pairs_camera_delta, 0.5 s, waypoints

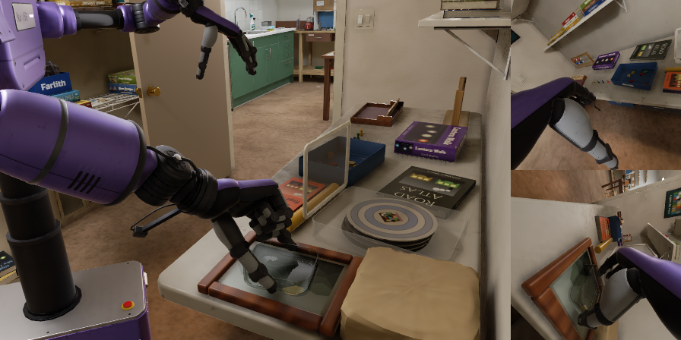R 52 199 884, 63 77 8, 35 -37 86, 85, tips 26 6 218, 26 157 220, 11 79 110, -17 76 98, -38 74 89. L -108 -371 1501, 4 92 38, -95 15 -26, 168, tips 26 19 216, 37 -182 218, 7 -183 219, -22 -184 213, -49 -181 180. Camera 575, -4 -92 -39

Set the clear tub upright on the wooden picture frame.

R: position x=+0 y=+0 z=+0 rotation rx=+0.1 ry=+0.2 rz=+0.0 grip=+6 thumb thumb_x=+0 thumb_y=-5 thumb_z=+0 index index_x=+0 index_y=+5 index_z=+0 middle middle_x=+0 middle_y=+0 middle_z=+0 ring ring_x=+0 ring_y=+0 ring_z=-1 little little_x=+1 little_y=+0 little_z=+0 | L: position x=+0 y=+0 z=+0
